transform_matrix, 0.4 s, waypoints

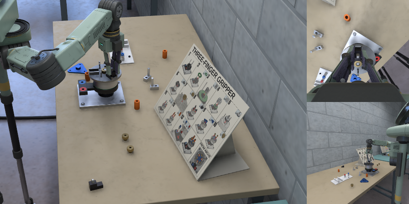R 580 36 147, 0 -1 -100, -72 -70 0, 17. Base. Camera 825 -1555 1139, -4 81 -58, 100 7 3
matrix: 0.697 -0.717 0.002 0.580 -0.717 -0.697 -0.007 0.036 0.007 0.003 -1.000 0.147; gripper: 0.017
base: 0.000 0.000 0.000

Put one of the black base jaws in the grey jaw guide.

matrix: 0.697 -0.717 0.002 0.581 -0.717 -0.697 -0.004 0.034 0.004 0.001 -1.000 0.143; gripper: 0.009
